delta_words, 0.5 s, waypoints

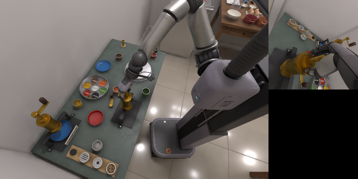R -27 580 335, 0 100 0, -72 0 -69, 27, tips 6 20 104, 21 59 105, 6 59 105, -8 36 47. Base. Camera 1652, 2 84 54, 100 -3 0

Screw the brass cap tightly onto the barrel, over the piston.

R right 1 tipaway 0 open 19t503487501i499513500m500513500r500499504 B500500500
